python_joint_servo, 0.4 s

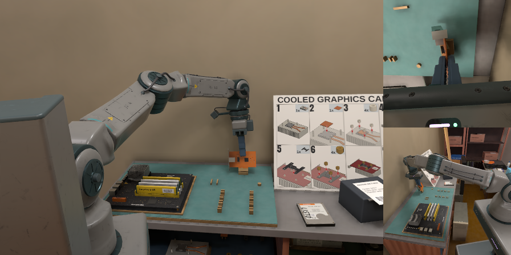R joints 22 77 -59 47 49 81 49, 545 -470 88, -18 -4 -98, 93 -33 -16, 3. Torso joints 545. Base. Camera -496 -167 547, 94 -11 -31, -14 -99 -6
arm.servo_j([0.384, 1.341, -1.034, 0.825, 0.848, 1.414, 0.850])
arm.gripper.move(0.003)
torso.move(0.545)
base.move(0.000, 0.000, 0.000)

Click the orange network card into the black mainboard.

arm.servo_j([0.357, 1.317, -1.035, 0.901, 0.846, 1.384, 0.818])
arm.gripper.move(0.000)
